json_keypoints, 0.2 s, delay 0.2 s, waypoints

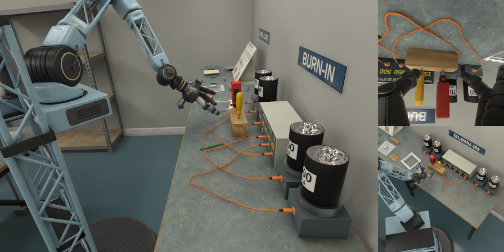R 668 -157 112, 58 -52 -63, 67 74 0, 95, tips 0 -60 176, 30 124 157, 0 58 178, -30 124 158. Base. Camera -148 -926 547, 58 69 -43, 74 -67 -8
{"arm": {"points": [599.1, -94.6, 187.4, 629.9, -199.7, 111.8, 707.0, -114.3, 112.0], "thumb": [0.0, -60.1, 176.1], "index": [30.3, 124.4, 157.2], "middle": [0.0, 58.3, 177.9], "ring": [-30.3, 123.7, 158.0]}, "base": [0.0, 0.0, 0.000]}

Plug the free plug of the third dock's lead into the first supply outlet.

{"arm": {"points": [581.2, -62.3, 254.3, 625.4, -166.5, 184.1, 693.8, -73.1, 183.9], "thumb": [0.0, -60.6, 176.1], "index": [30.3, 124.6, 157.0], "middle": [0.0, 59.1, 178.2], "ring": [-30.3, 125.2, 156.9]}, "base": [0.1, 0.0, 0.000]}
